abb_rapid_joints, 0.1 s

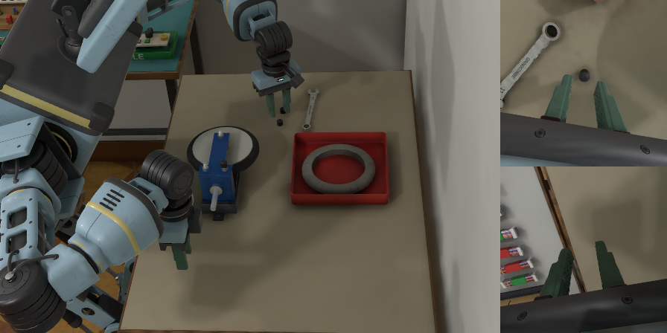R joints 138 79 -91 134 -77 99 -124, 359 -340 167, 0 0 -100, 1 100 0, 30. L joints 124 52 -101 109 -91 81 -6, 494 259 49, 1 0 -100, -89 -46 0, 28. Torso joints 346. Base. Camera 679 -1379 1322, -12 74 -66, 99 9 -9
T_ROB_R: MoveAbsJ [137.7,78.9,-91.2,133.6,-77.2,98.7,-123.6], vmax, fine, tool0;
T_ROB_R: g_MoveTo 29.7;
T_ROB_L: MoveAbsJ [124.0,52.4,-100.5,109.2,-91.4,81.2,-5.9], vmax, fine, tool0;
T_ROB_L: g_MoveTo 28.4;
Set_torso [346.3];
Set_base [0.0,0.0,0.0];

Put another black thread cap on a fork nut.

T_ROB_L: MoveAbsJ [122.6,52.2,-100.9,108.8,-92.6,80.1,-5.9], vmax, fine, tool0;
Set_base [0.2,0.1,0.0];
